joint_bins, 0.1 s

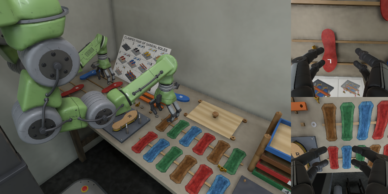R joints 10 -26 86 48 128 137 -151, 468 -263 125, 1 0 -100, -1 -100 0, 57, tips 18 -36 138, 18 37 137, -18 37 137, -18 -37 137. L joints 11 16 26 65 128 137 28, 558 288 63, -1 -1 -100, 0 100 -1, 77, tips 19 47 147, 18 -46 147, -18 -47 146, -18 47 146. Torso joints 739. Base. Camera -74 -647 709, 59 55 -59, 67 -74 -1

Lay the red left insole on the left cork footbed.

128 128 128 128 128 128 128 115 128 128 128 128 128 128 128 128 128 128 128 128 128 129 124 127 132 122 132 156 128 128 128 128 128 128 128 128 128 128 128 128 128 128 128 128
